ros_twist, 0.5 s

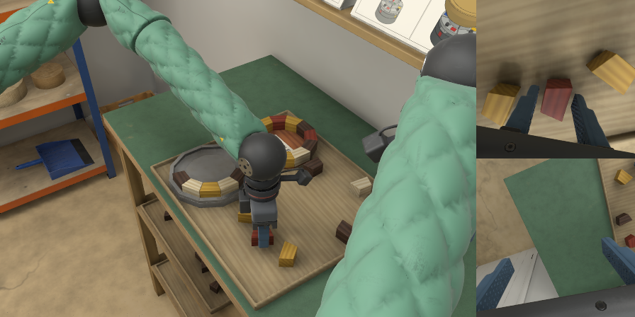R 835 -344 337, 0 0 -100, 0 100 0, 110. L 752 -46 33, 0 0 -100, -37 -93 0, 42. Camera 451 -649 823, 29 70 -66, 91 -42 -4

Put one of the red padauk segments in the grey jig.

right_twist: {linear: {x: 0.000, y: -0.001, z: 0.000}, angular: {x: 0.00, y: 0.00, z: 0.00}}
right_gripper: {position: 0.110}
left_twist: {linear: {x: 0.000, y: -0.001, z: -0.001}, angular: {x: 0.00, y: 0.00, z: 0.00}}
left_gripper: {position: 0.000}
